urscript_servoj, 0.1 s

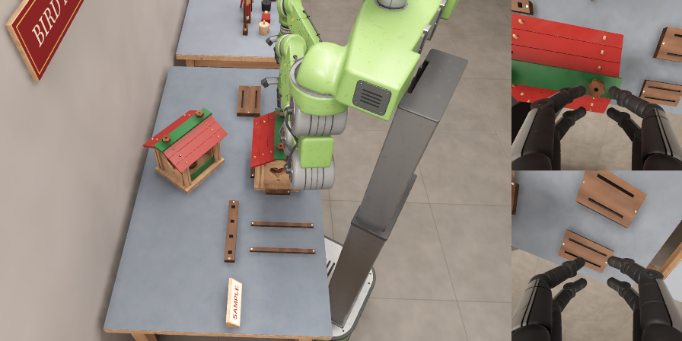R joints 30 6 37 70 118 150 121, 476 -426 200, 0 0 -100, 84 -55 0, 32, tips 18 -24 146, 18 24 146, -18 24 147, -18 -24 146. L joints -55 -13 71 56 64 -153 -114, 321 -145 245, -1 0 -100, 61 -79 -1, 32, tips 19 24 146, 18 -24 146, -18 -24 147, -18 24 146. Torso joints 841. Base. Camera -148 843 1254, 32 -54 -78, -85 -52 1
servoj([0.5217, 0.1123, 0.6502, 1.2210, 2.0551, 2.6229, 2.1178]) # right
rq_move(190) # right
set_thumb([0.018, -0.024, 0.146]) # right
set_index([0.018, 0.024, 0.146]) # right
set_middle([-0.018, 0.024, 0.147]) # right
set_ring([-0.018, -0.024, 0.146]) # right
servoj([-0.9570, -0.2214, 1.2340, 0.9819, 1.1210, -2.6623, -1.9841]) # left
rq_move(190) # left
set_thumb([0.019, 0.024, 0.146]) # left
set_index([0.018, -0.024, 0.146]) # left
set_middle([-0.018, -0.024, 0.147]) # left
set_ring([-0.018, 0.024, 0.146]) # left
set_torso([0.841])
set_base([0.000, 0.000, 0.0000])

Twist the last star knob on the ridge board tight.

servoj([0.5210, 0.1201, 0.6337, 1.2296, 2.0542, 2.6234, 2.1177]) # right
rq_move(189) # right
set_thumb([0.018, -0.024, 0.147]) # right
set_middle([-0.018, 0.024, 0.146]) # right
set_ring([-0.018, -0.023, 0.146]) # right
servoj([-0.8967, -0.2050, 1.3227, 0.8927, 1.1632, -2.7104, -1.9588]) # left
set_thumb([0.019, 0.025, 0.146]) # left
set_middle([-0.018, -0.023, 0.146]) # left
set_ring([-0.018, 0.024, 0.147]) # left
set_torso([0.842])
